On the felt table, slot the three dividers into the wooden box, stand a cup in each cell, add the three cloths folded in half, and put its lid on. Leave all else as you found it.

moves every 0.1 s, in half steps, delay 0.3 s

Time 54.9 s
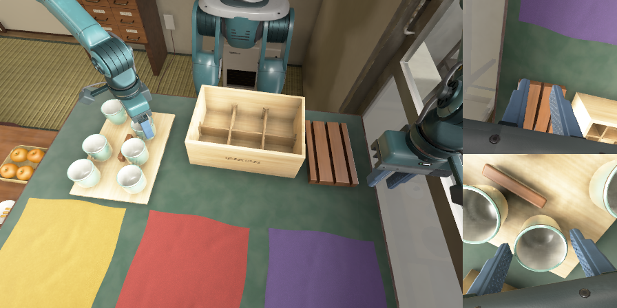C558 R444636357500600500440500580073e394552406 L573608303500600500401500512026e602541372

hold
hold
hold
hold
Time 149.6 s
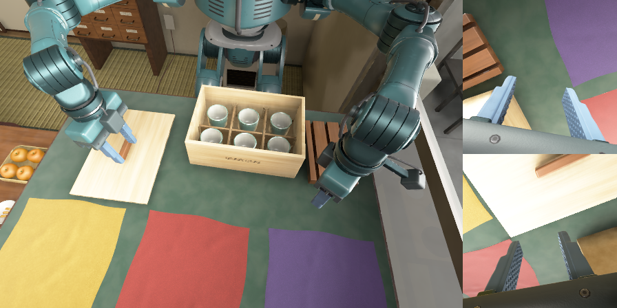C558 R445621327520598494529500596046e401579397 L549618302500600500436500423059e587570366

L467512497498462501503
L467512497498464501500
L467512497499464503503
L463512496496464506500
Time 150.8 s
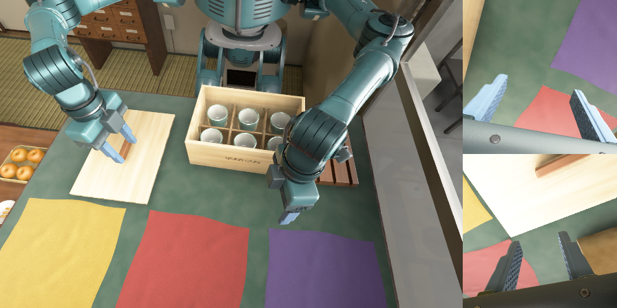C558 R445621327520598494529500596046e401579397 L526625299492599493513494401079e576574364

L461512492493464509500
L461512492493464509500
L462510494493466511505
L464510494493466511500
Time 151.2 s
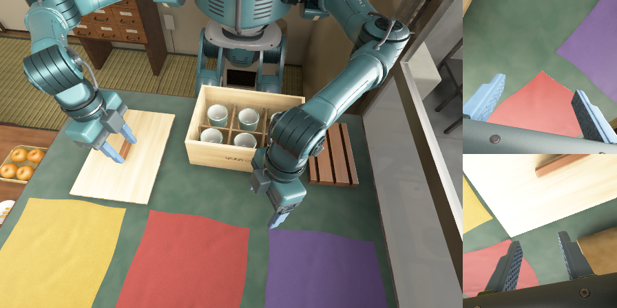C558 R445621327520598494529500596046e401579397 L518628298487598485539491408084e575576363

L461512492491464512500
L461512492491464512500
L464512494493464511505
L464510494493464511500e472494499
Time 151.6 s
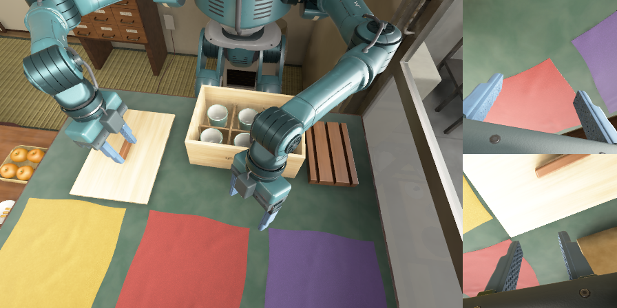C558 R445621327520598494529500596046e401579397 L510630297485596476562490422089e571577363

L463510492493466509500e468498501
L463510492493466509500e466504501
L464512494493464511505
L466512493491464512500
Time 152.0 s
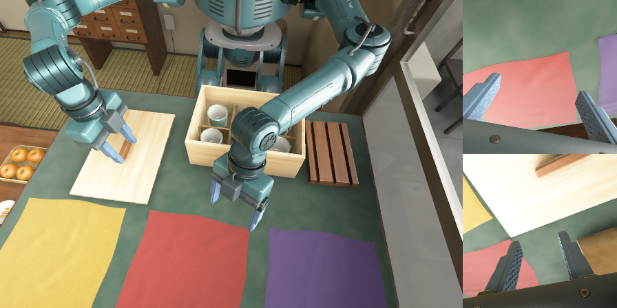C558 R445621327520598494529500596046e401579397 L502633295486593467581492442094e567577363

L468512494493466511500
L475512494494470508500
L481514494494476506500
L483520493495486504500
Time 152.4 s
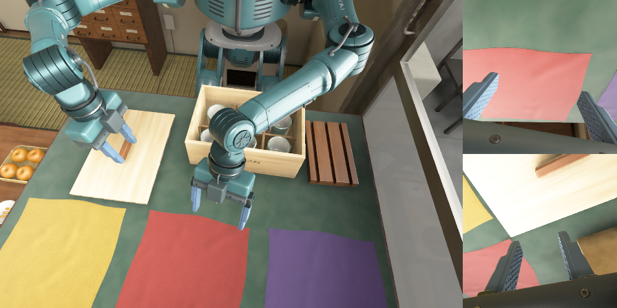C558 R445621327520598494529500596046e401579397 L494635294489590459594496465099e559578363

L483528493499494503500
L487532494
L492532494
L496530495
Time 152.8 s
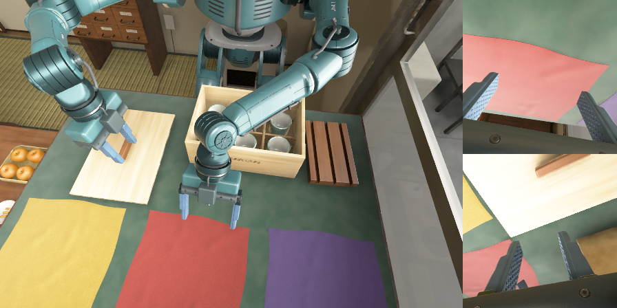C558 R445621327520598494529500596046e401579397 L489639293492588454598500482099e553580364

L496524495
hold
hold
L500500500
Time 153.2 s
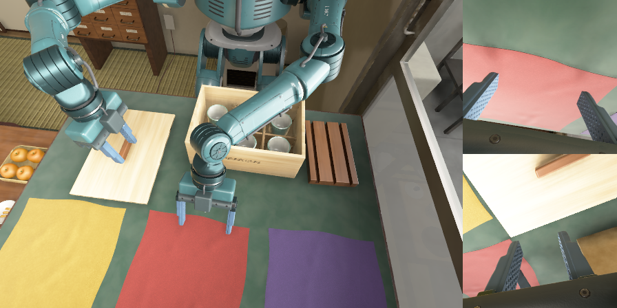C558 R445621327520598494529500596046e401579397 L487645291492588454598500483099e549585365

L500500500
hold
L499504498
L499508498
L497510499
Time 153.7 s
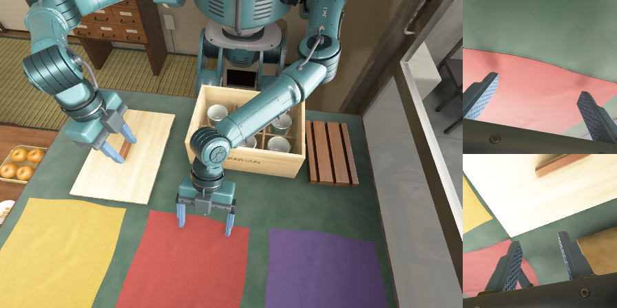C558 R445621327520598494529500596046e401579397 L487647291492588454598500483099e548586365

L498508501
L500510500
L501510497
hold
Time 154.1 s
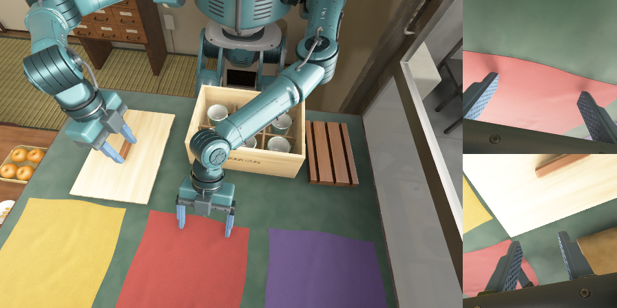C558 R445621327520598494529500596046e401579397 L487648291492588454598500483099e547587365

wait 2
L501504502502498499500
L505506507504498499500
L510508516509500497500
L515508524514500497500
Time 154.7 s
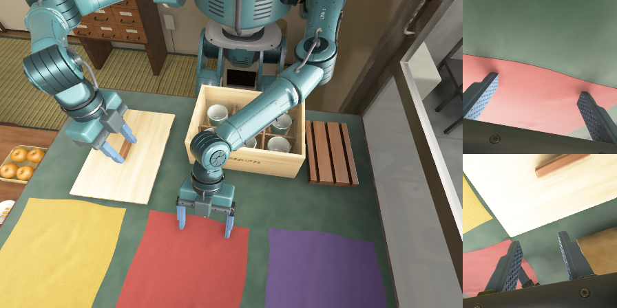C558 R445621327520598494529500596046e401579397 L487650291491588454598500482098e547587366

L518508528518500496500
L519508529520498495500
L520508531520498495500
L520508531520500495500
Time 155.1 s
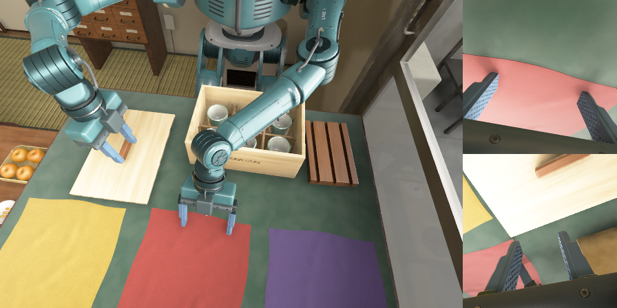C558 R445621327520598494529500596046e401579397 L488650293492591458599501483099e548587365

L517508530520500495500
L517508530520500495500
L518508528518500496500
L517506524516500497500
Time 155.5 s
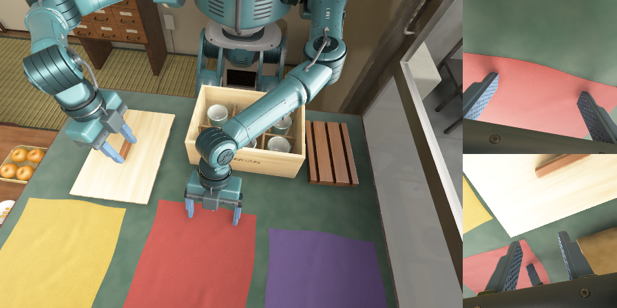C558 R445621327520598494529500596046e401579397 L492650299495595470599500484099e551586364

L510506516
hold
hold
hold
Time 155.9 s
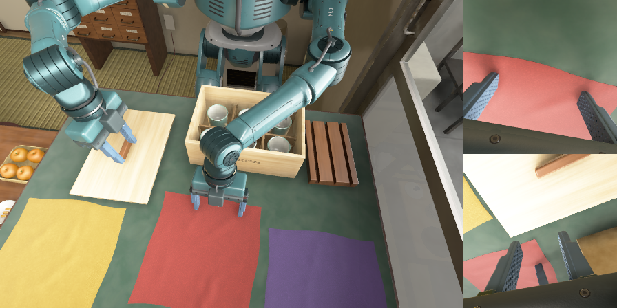C558 R445621327520598494529500596046e401579397 L495650304497598481599500484099e553586364

L502506512508500497500
L505506521512500498500
L506506530516500497500
L507506532518498496500
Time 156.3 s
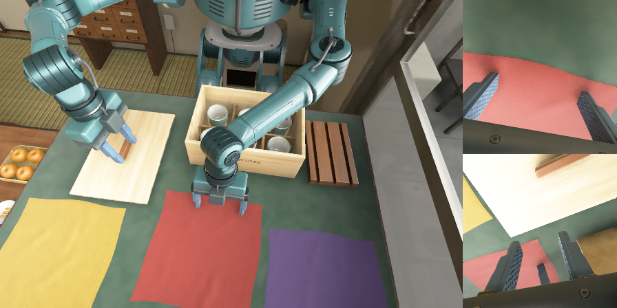C558 R445621327520598494529500596046e401579397 L496650305497598483599500484099e553586364

L506506534518498496500
L506506536518500496500
L506504536520500497500
L506504534520500497500
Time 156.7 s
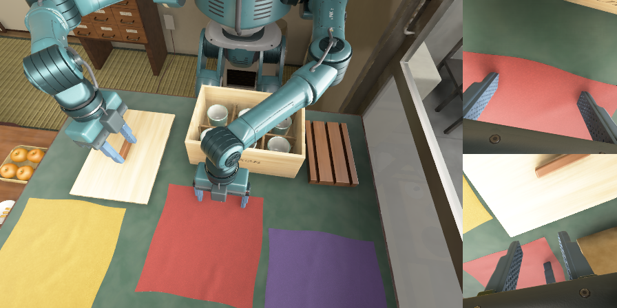C558 R445621327520598494529500596046e401579397 L497651310499600493599500485099e553586364

L508502533518500496500
L508502533518498496500
L507502532518498498500
L505502526516500497500
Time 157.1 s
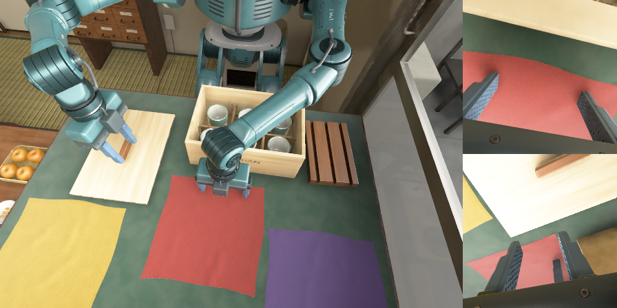C558 R445621327520598494529500596046e401579397 L498651317501600506599500486099e553587364

L503504516
L501504508504500499500
hold
hold
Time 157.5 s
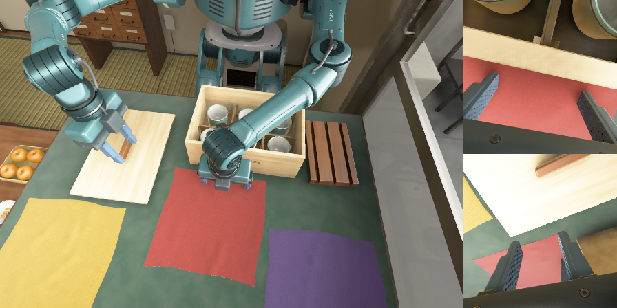C558 R445621327520598494529500596046e401579397 L499650322502599516599500486098e553587364

R504504494499500498500 L500494500
R511508490 L502484499
R519514481498500494500 L502474493498504501500
R522516473497500492500 L507472489497510503495
R525518470497500492500 L510480481493520505500
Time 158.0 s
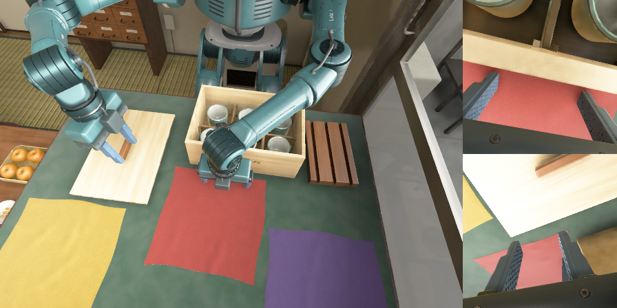C558 R445621326520598494529500596046e401580397 L499650323502599517599500486099e553587364

R529520468497500492500 L515488478488528508491
R531522468497498491500 L517492475487534511500
R529520468497498491500 L519494474487534511495
R529520468497500491500 L516494473486534509500
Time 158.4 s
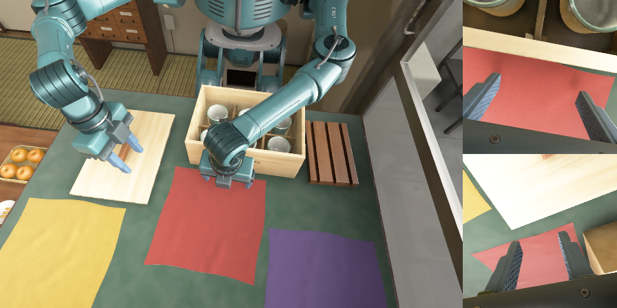C558 R450624321525597493529500596046e404581394 L500645320502599514598502479094e555585364

R529520468497500492500 L516492473486534509495
R529522468497500492500 L517492475487534511500
R529522468497500491500 L517492475487534511495
R526522472497500491500 L517494475487534511500
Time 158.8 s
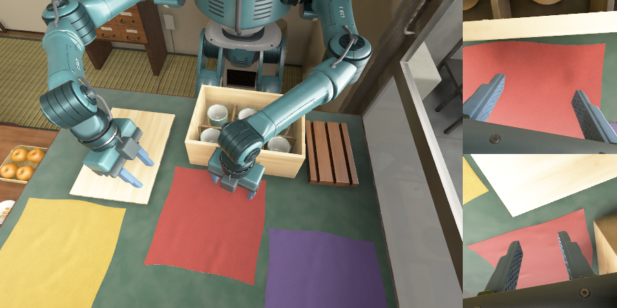C558 R456629315531595491528500596046e410584389 L504644315496600505589505455084e562584363

R523522475497500492500 L517494475485534512495
R519520481 L517494475485534512500
R514518486 L515492476486534509495
R509518488 L515494476486534509500
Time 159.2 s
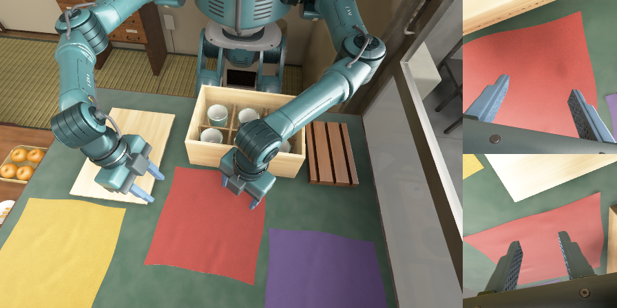C558 R462633308537592490528500596046e417587386 L507642310489599497575506434074e569584363

R509520490 L515496476487534511495
R509520490 L511500477489532510500
R508520493 L510504480489530510495
R506520492499500498500 L509510478491530512500
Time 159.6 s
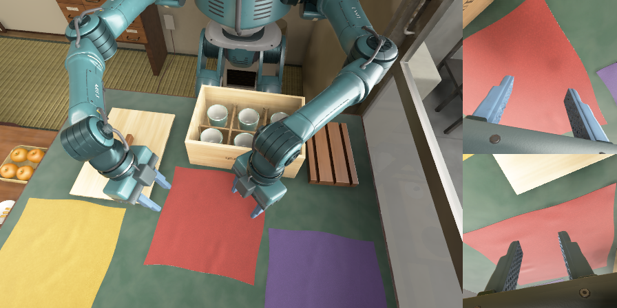C558 R465637305539592489528500596046e422589383 L511640304479597490555503417064e575584363

R507520491 L512516474495532510495
R510520492 L508522476498532511500
R506520494 L505524479498530511497
R506518494 L504522482497526510500
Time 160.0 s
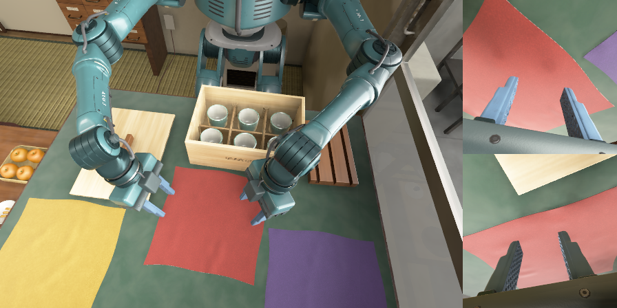C558 R467642303539591489528500596046e425591382 L513641300469594489535500406054e578587364

R506514494 L504518486496520508500
R503508497 L502510493
L501504497
hold
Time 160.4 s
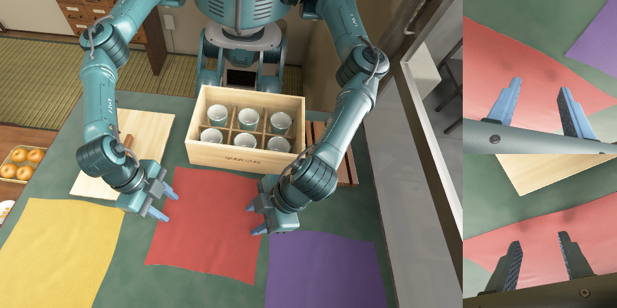C558 R469646302540591489528500596046e429593381 L515646295460591495514501401046e573591364

R500500500
L500500500500502500500
R500504500 L500504500
R500508500 L499508498
R500510500 L499510498
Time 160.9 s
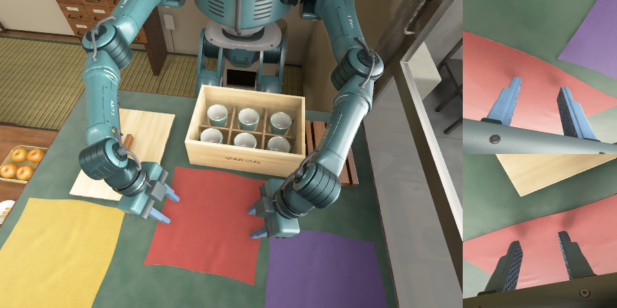C558 R469647301539591489528500596046e430593381 L515647294458591496510500400046e572592364

R499510498 L499510498
R499508498 L499510498
R502508499 L499508498
L498504501
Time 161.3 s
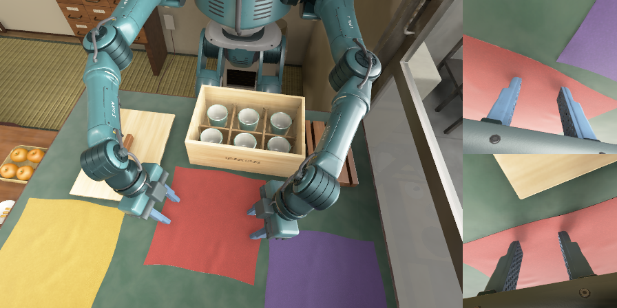C558 R469648301540591489528500596046e430594381 L515649294458591496509500400046e571593364

R500504500
hold
hold
R500504500500500500495 L500504500500500500495
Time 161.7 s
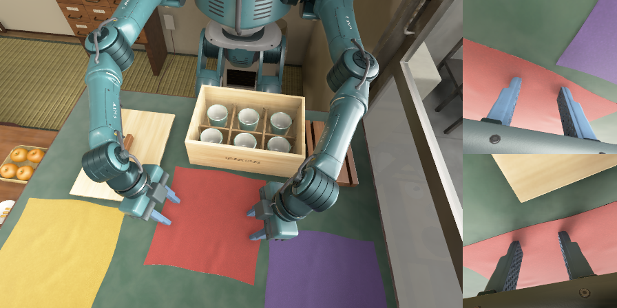C558 R469649301540591489528500596046e431594381 L515650294458591496509500400046e570593364

hold
L499504498
hold
R500504500501500502496 L499504498499500498496
hold
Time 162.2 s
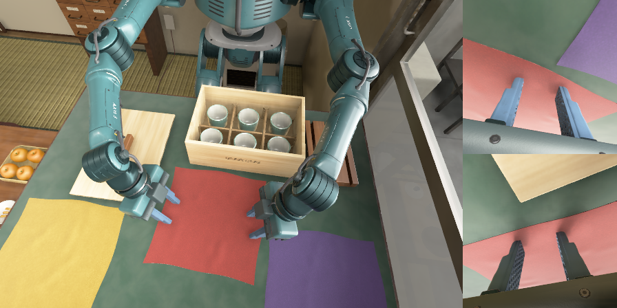C558 R469649301540591489528500596041e431594381 L515650294458590496509500400041e570593364

hold
hold
R499504498500500500496 L499504498500500500495
hold
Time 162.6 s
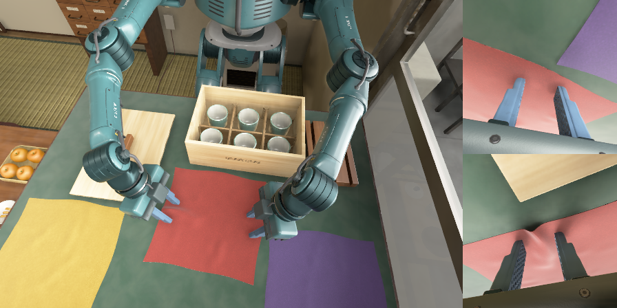C558 R469649301539591489528500596037e431594381 L515650294458591496509500400038e569593364

hold
hold
R498504501500500500495 L502504499500498500496
hold
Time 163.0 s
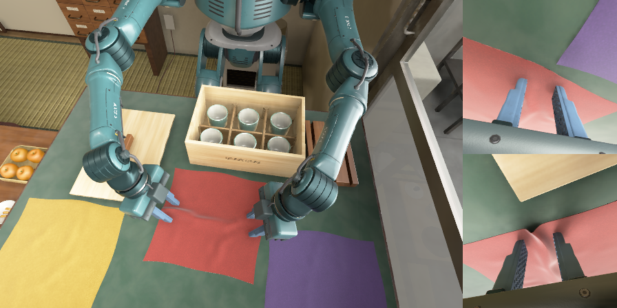C558 R469649301539591489528500596034e431594381 L515650294458591497509500400033e569593364

hold
hold
R497504499500500500496 L501504497499500498496
hold
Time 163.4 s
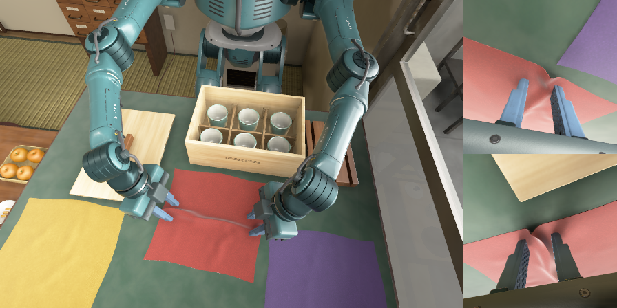C558 R469649301539591489527500596029e431594381 L515650294458591496509500400029e570593364

L500504500
hold
R498504501501500502496 L502504499500500500495
hold
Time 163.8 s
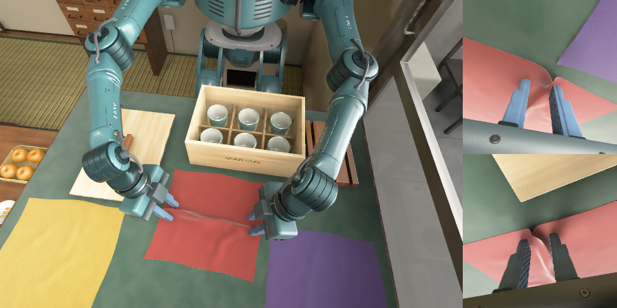C558 R469649301540591489527500596025e431594381 L515650294458591496509500400026e569593364

hold
hold
R497504499500500500496 L500504500500500500496
hold
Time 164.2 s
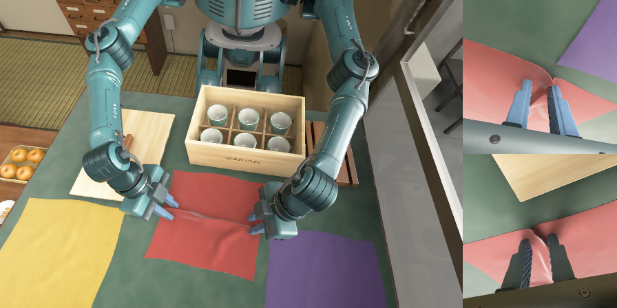C558 R469649301539591489527500596021e431594381 L515650294458591496509500400021e570593364

hold
hold
R498504501500500500495 L501504497500500500495
hold
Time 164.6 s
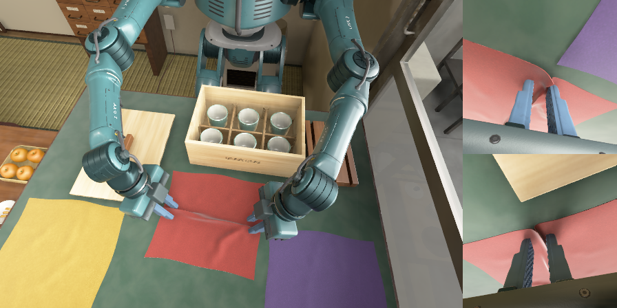C558 R469649301539591489527500596018e431594381 L515650294458591496509500400018e570593364

hold
hold
R499504498501502502494 L500504500499500498494
R499504498501502502494 L500504500499500498494
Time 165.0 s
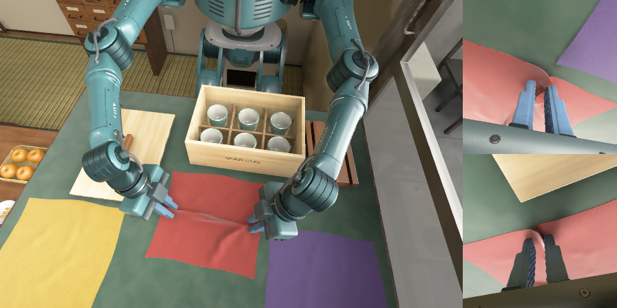C558 R469649301540591489527500596013e430594381 L515650294457590496509500400013e570593364

hold
L500504500500500500495
hold
hold
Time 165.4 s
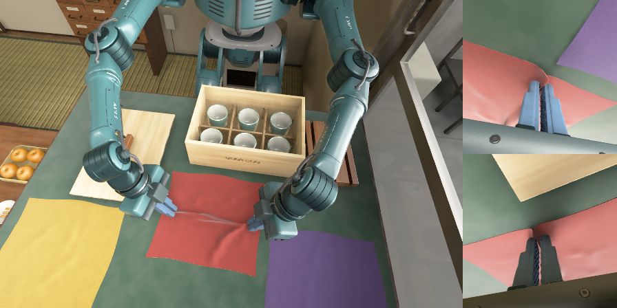C558 R469649301539591488528500596005e431594381 L515650294458591496509500400005e570593364

R498504501500500500495
hold
hold
hold
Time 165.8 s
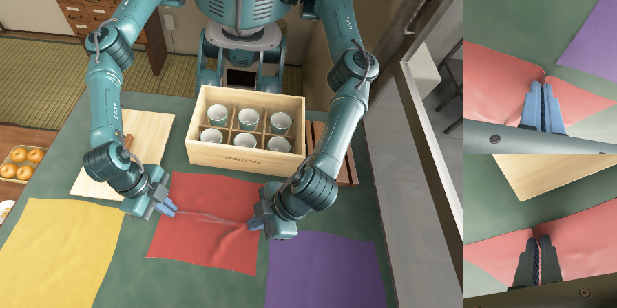C558 R469649301539591488528500596005e431594381 L515650294458591496509499400002e570593364

hold
hold
hold
R499500498 L500500500
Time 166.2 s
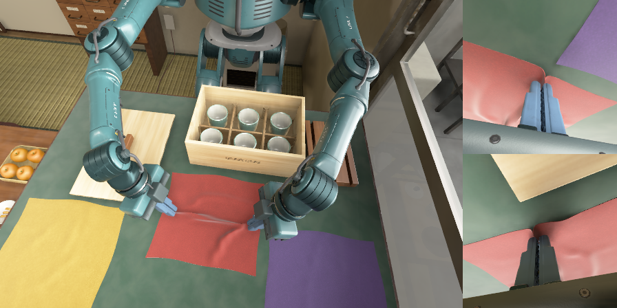C558 R469649301539591488528500596002e430594381 L515650294458590496509499400002e570593364

R499494498 L500496500
R500490500 L500490500
R500486500 L501486502
R500486500 L501486502
R501484502502498499500 L501484502502502499500
R501478504501498502500 L501478504501504497500
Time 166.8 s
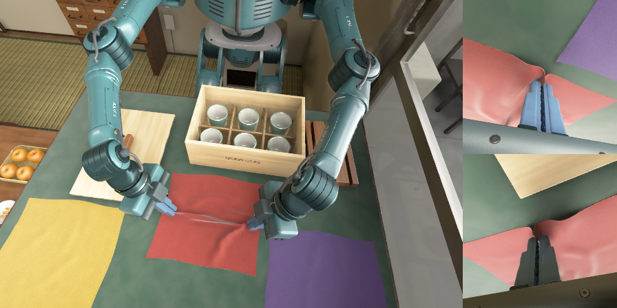C558 R469648301539591488528500596002e430594381 L514649294458591496509500400002e570593364

R502474506501498502500 L500474506501504497500
R500472506501498502500 L503472508499504498500
R499472504501498502500 L503472508499506498500
R499474504501498502500 L502474506501506497500
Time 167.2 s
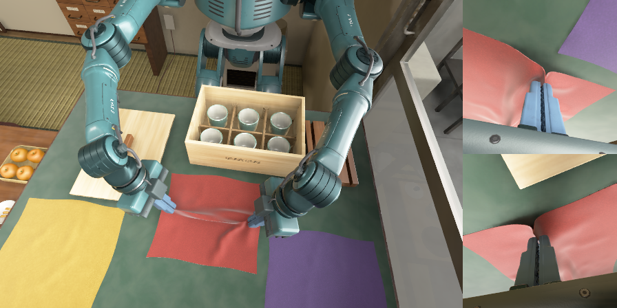C558 R469644302538592489527500596002e430592381 L515645294459591497508500400002e571591363

R499474504501498502500 L502474506501504497500
R499476504501498502500 L502476506501504497500
R501480504501498502500 L502480506499504498500
hold
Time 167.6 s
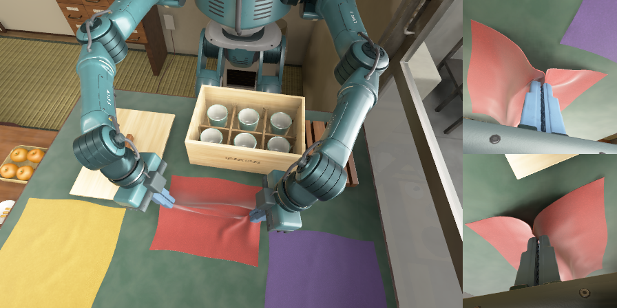C558 R469638303537592490525500597002e428589381 L515639296460592499504500400002e572588363

R500498500 L500498500
hold
hold
R501494502 L501494502
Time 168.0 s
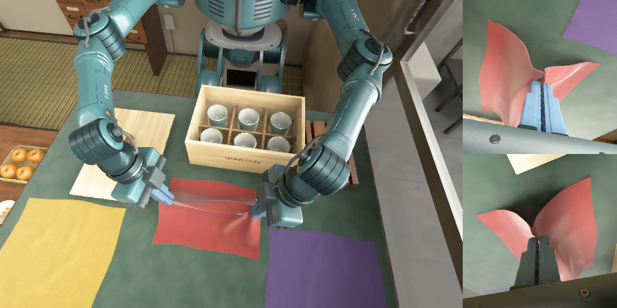C558 R470635303537593491524500597002e428587381 L515636296461592499502500400002e573586363

R501486504501498502500 L501486504499502498500
R502474506 L504474505501504496500
R505466507501498502500 L505468507500504494500
R505458509 L505458509500506494500
R505454509501498502500 L505454509500506494500
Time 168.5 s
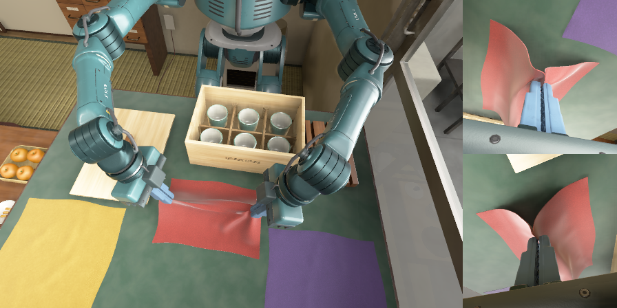C558 R470634304536593491524500597002e428586381 L515634297461592499501500400002e573585363

R506450511501498504500 L506450511500506494500
R508450512501498504500 L507452513500508494500
R509450514 L509450514500508494500
R510452516501496502500 L510452516502506493500
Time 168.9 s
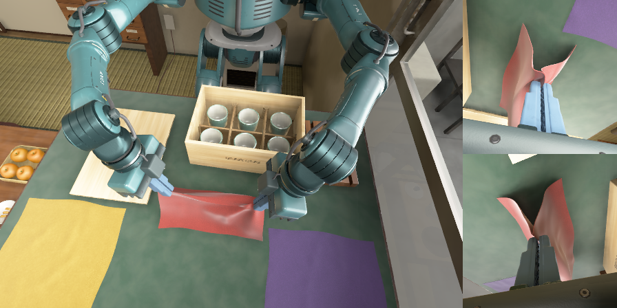C558 R471625305535593492523500597002e427582381 L516626298465594501498500400002e573580363

R510456518501496502500 L510454518501504491500
R513456519501496502500 L512456521499504492500
R512456521501496502500 L512456523500504494500
R512454521 L512456523500504494500
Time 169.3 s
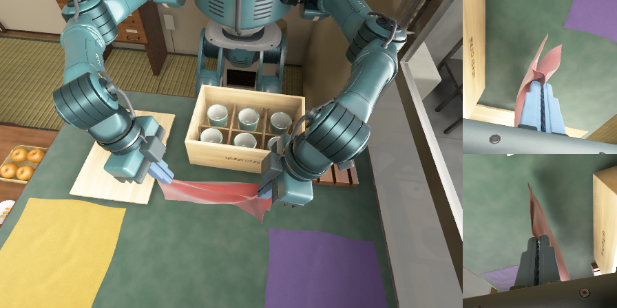C558 R472615308533594493521500598002e427577381 L518615301470595502493500400002e573575363

R512456521501498502500 L512456523500504494500
R514456521501496502500 L514456523499504492500
R514456523501496502500 L514456523500504494500
R514456523501496502500 L514458523500504494500
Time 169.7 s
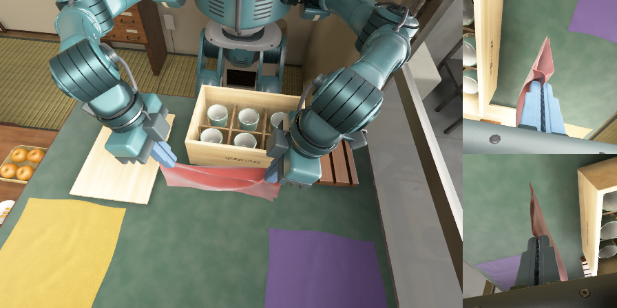C558 R475605312532594494519500598002e426572382 L520606305475597503490500401002e576570364

R512460521 L514462521500502494500
R510468518501498502500 L511466519500502494500
R506476511 L507476514501502496500
R505484507 L505484509
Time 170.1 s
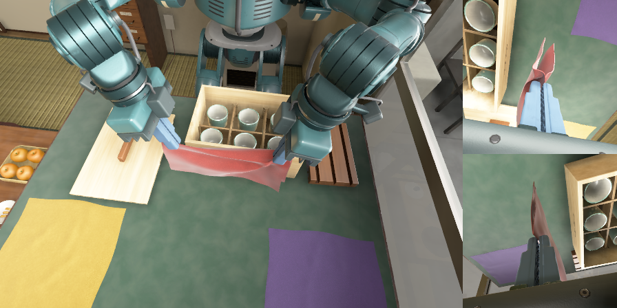C558 R478596317531595495516500599002e426568383 L523597310479598503487500401002e579565366

R503492503500498500500 L503492503499502498500
R501498502
hold
hold
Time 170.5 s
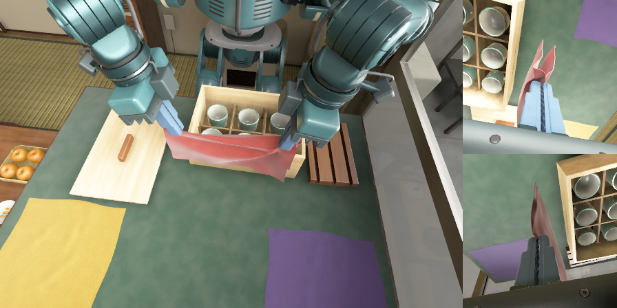C558 R480590319531595495515500599002e427565383 L525591313482598503486500401002e580562367

R500500500
hold
hold
R502500506 L502500506
